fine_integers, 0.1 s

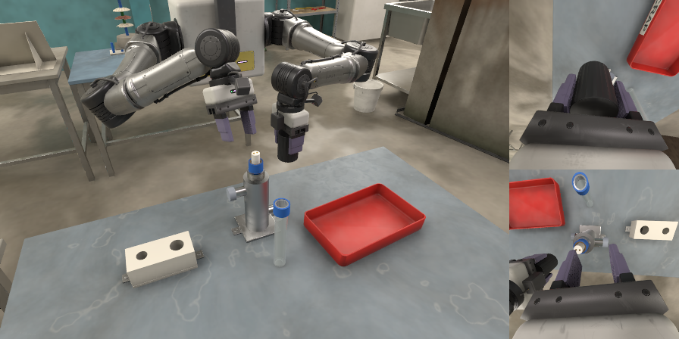R 615 -143 304, 36 7 -93, 20 -98 0, 46. L 541 20 196, 0 0 -100, 99 12 0, 56. Camera 1186 -328 632, -76 29 -58, 37 93 -2
61543,-14326,30438,-30373,-3062,-5790,4650,54091,2046,19643,-20813,-23523,7,5565

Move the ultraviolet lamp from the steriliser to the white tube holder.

60985,-11508,29095,-30347,-3323,-5665,4650,52947,4117,15215,-21935,-22478,0,4579
